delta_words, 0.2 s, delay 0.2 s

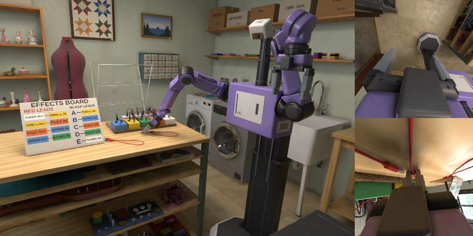R -212 530 1577, -64 76 5, -7 0 -100, 12. L 368 110 760, 0 100 0, -51 0 86, 94. Base. Camera 1413, 1 26 97, 100 -3 0

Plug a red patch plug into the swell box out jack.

R right 7 up 85 near 20 ccw 7 tipright 4 close 12 L right 0 B500500500
